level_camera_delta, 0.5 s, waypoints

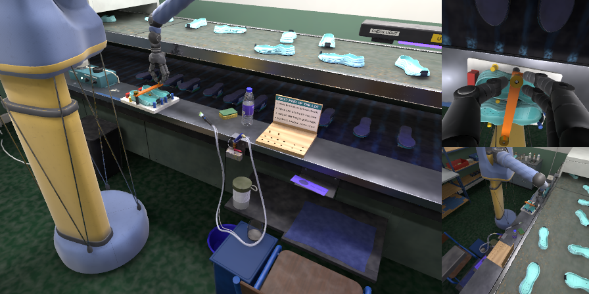R -393 696 1842, 0 100 0, 89 0 -46, 27, tips 0 -25 176, 15 24 178, -15 24 178. Base. Camera 1562, 0 55 83, 100 -1 0

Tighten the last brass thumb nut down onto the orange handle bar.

R500502497500391500499t500500500i500500500m500500500 B500500500
